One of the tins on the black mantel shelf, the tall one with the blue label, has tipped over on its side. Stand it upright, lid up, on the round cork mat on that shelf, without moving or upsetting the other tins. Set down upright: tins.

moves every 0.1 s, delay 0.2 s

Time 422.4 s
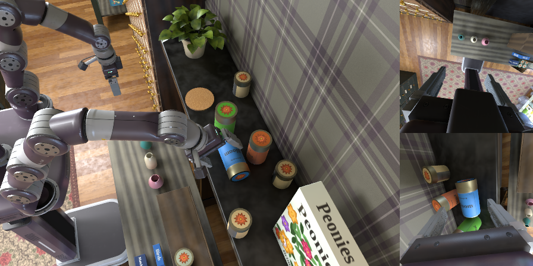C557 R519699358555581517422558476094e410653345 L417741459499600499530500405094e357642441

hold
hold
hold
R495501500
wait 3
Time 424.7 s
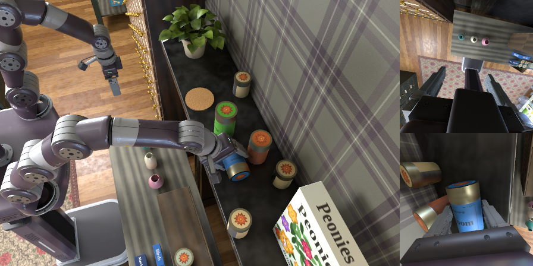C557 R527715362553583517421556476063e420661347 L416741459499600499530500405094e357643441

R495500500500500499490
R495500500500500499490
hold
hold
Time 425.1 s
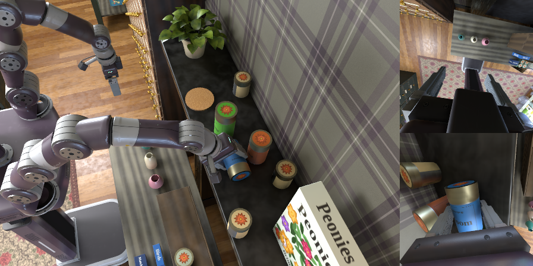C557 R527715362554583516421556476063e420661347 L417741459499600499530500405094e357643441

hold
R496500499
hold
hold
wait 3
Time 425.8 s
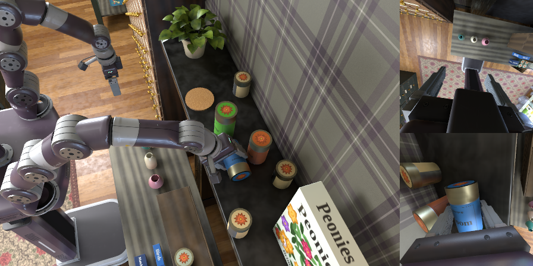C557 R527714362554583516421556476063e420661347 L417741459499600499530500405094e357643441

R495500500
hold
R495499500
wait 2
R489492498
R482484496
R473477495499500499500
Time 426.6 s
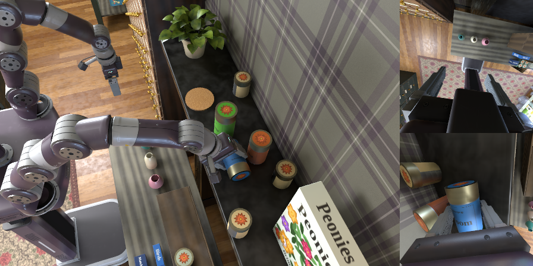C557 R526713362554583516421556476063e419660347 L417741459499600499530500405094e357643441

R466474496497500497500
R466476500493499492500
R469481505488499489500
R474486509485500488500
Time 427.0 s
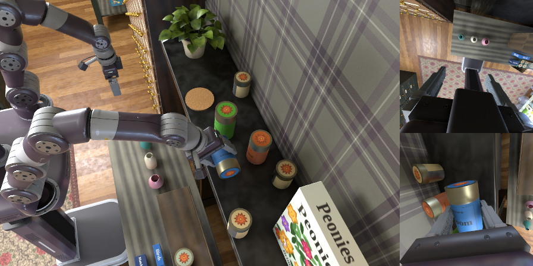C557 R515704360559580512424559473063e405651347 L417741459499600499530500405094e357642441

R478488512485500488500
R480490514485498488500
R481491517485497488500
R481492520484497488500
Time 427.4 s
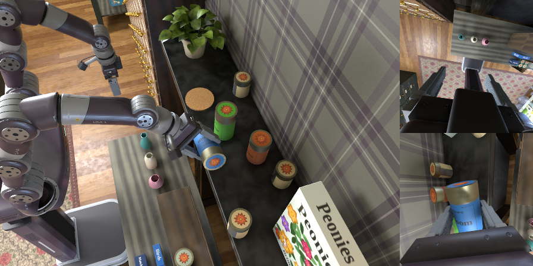C557 R507699364570571498434564461063e394646350 L416741459499600499530500405094e357643441

R483492523484496488500
R485494526484495489500
R488496528485494490500
R490496529485493490500
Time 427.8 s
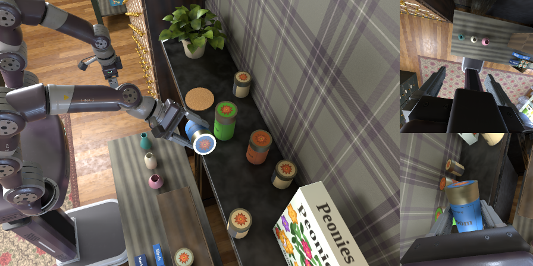C557 R501696373581557488448563442063e385644352 L416741459499600499530500405094e357643441

R492497531485491490500
R493498531486490490500
R494499532486490490500
R495500531486489490500
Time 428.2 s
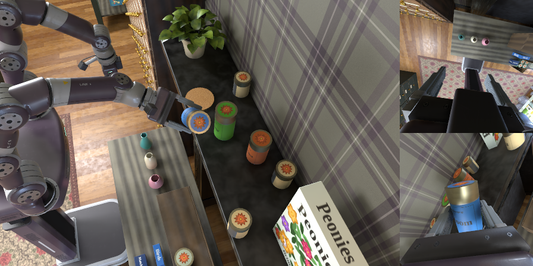C557 R498694386590542486463554424063e384645356 L417741460499600499530500405094e357643441

R496501531487489491500
R497502530487488491500
R498502530487488491500
R500502529488488490500
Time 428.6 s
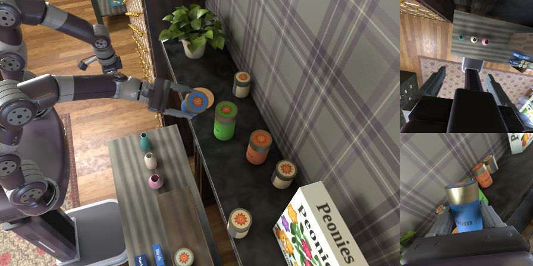C557 R497694400596528494482541411063e386648361 L416741460499600499530500405094e357643441

R500503527489487490500
R501504524489487491500
R501504523489487491500
R502505521489487490500e527516517
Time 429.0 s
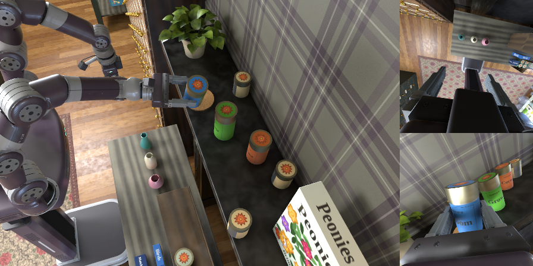C557 R498696412599514508504526403063e389651365 L417741460499600499530500405094e357643441

R502506519489486490500e528517515
R502506515490488491500e528518513 L498500499
R502506511492490492500e527518511
R503507509495493495500
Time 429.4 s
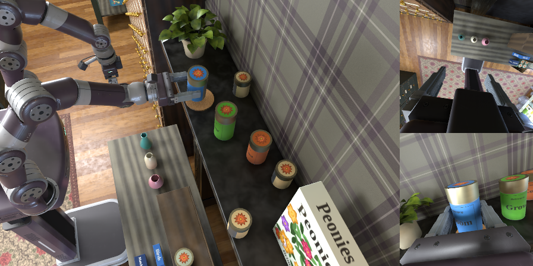C557 R500698422597504526525508404063e393655368 L416741460499600499530500405094e357642441

R504508507498496497500
R502506504
R499502501
hold
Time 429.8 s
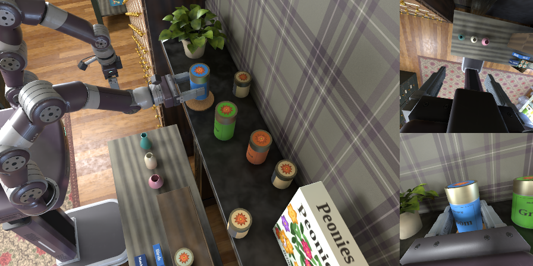C557 R502701426594500534534500406063e397658370 L416741460499600499530500405094e357642441

hold
hold
hold
R498500498
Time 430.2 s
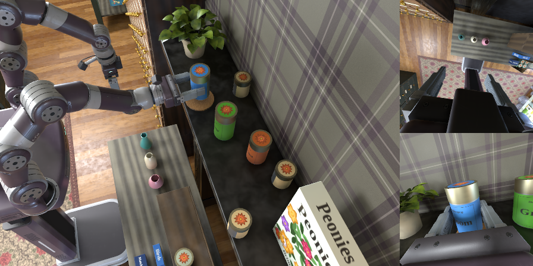C557 R502702426594500534534500406063e398658370 L416741460499600499530500405094e357642441

hold
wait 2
R497500498
R497502497
R497504496
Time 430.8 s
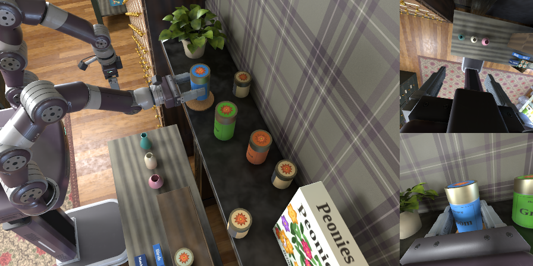C557 R502702426594500534534500406063e398658370 L416741460499600499530500405094e357642441

R497505495
R497505496
R497504497
R497504498
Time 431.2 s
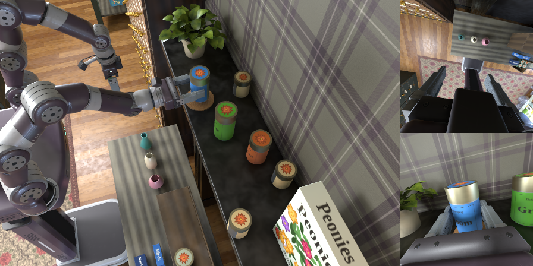C557 R502704425594500534534500406063e398659370 L416741460499600499530500405094e357642441

R497505499
R498505499
R498505499
R498505499
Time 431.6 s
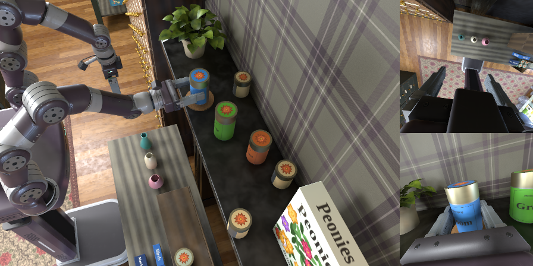C557 R501706424594500534534500406063e399660371 L416741460499600499530500405094e357642441

R497505499
R497506499
R498500498500500500500 L498501499
R498500499
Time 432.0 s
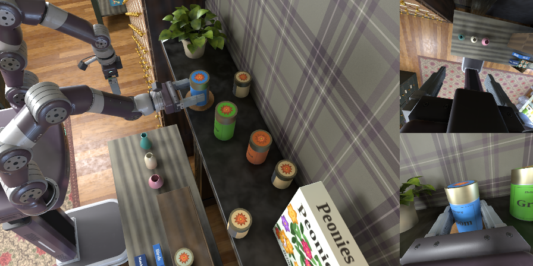C557 R501707424594499534534500406063e400661371 L416741460499600499530500405094e357642441

hold
hold
hold
hold
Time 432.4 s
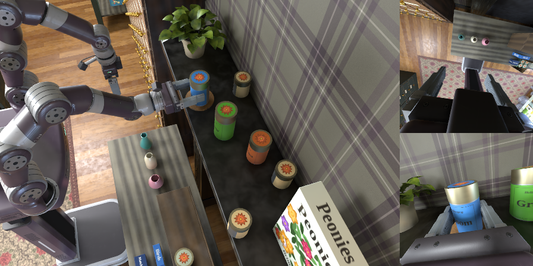C557 R501707424594499534534500406063e399660371 L416741460499600499530500405094e357642441

hold
R497501499500500500517
hold
hold
hold
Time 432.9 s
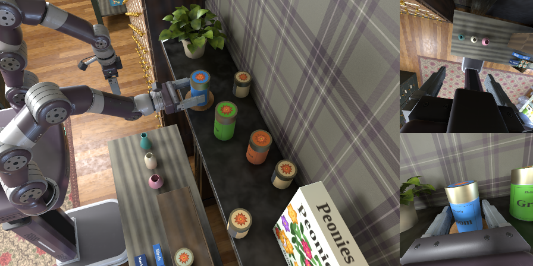C557 R501707424594499534534500406080e399661371 L416741460499600499530500405094e357642441

R495499498500500500514
R486498495
R475497491500500501500
R463496487499500503500
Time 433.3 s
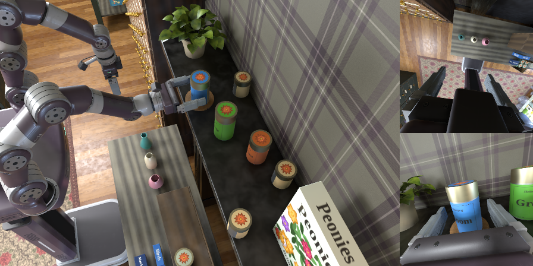C557 R500707424594500534534500406094e399660371 L416741460499600499530500405094e357642441

R457494485498500505500
R458492485497500507500
R465492488497500508500
R475495492498500507500
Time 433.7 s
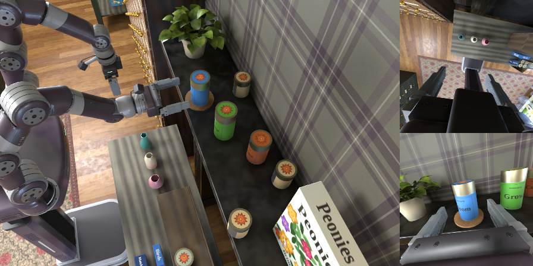C557 R486705419594505534534500406094e389654365 L416741460499600499530499405094e357642441

R484497495499501505500
R492499498
R496499499
hold
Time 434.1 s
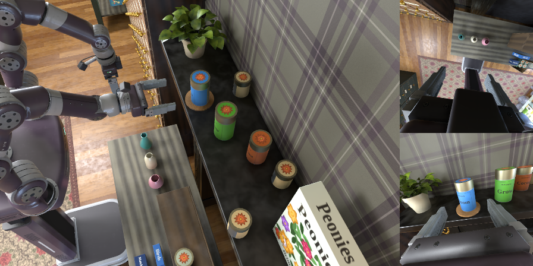C557 R477703416593513533533500406094e380649358 L416741459499600499530500405094e357643441

hold
hold
R497500500
R497500501
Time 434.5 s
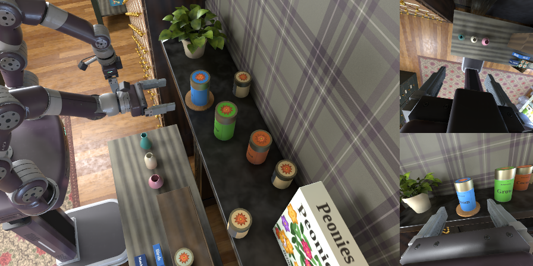C557 R477703415593514533533500406094e379649358 L416741460499600499530500405094e357642441

hold
R497500500
hold
hold
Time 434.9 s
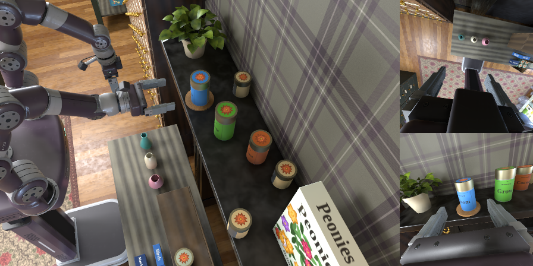C557 R477703416593514533533500406094e379649358 L416741460499600499530500405094e357642441

hold
hold
hold
hold
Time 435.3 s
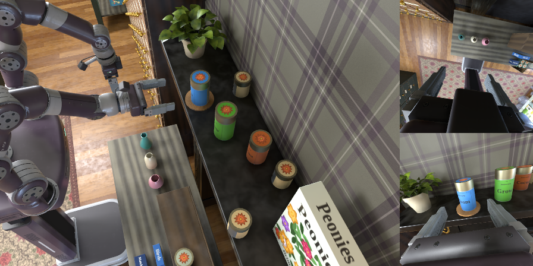C557 R477703416593514533533500406094e379649358 L416741460499600499530500405094e357642441

hold
hold
hold
hold
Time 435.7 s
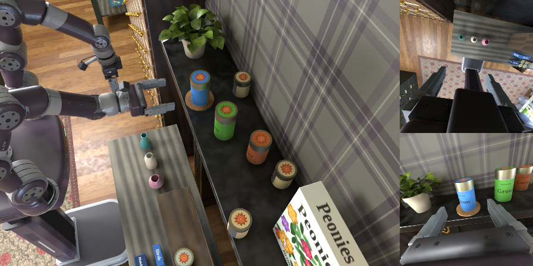C557 R477703416593514533533500406094e379649358 L416741460499600499530500405094e357642441

done
